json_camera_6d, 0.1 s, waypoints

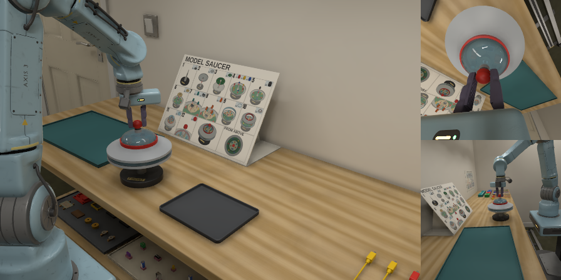R -211 -47 1036, 0 91 41, -96 11 -25, 24. Base. Camera 552, 0 -91 -41
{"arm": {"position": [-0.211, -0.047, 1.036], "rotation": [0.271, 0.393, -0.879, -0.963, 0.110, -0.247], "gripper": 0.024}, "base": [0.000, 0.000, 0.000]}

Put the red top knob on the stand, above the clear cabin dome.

{"arm": {"position": [-0.211, -0.047, 1.040], "rotation": [-0.070, 0.408, -0.910, -0.998, -0.028, 0.064], "gripper": 0.000}, "base": [0.000, 0.000, 0.000]}
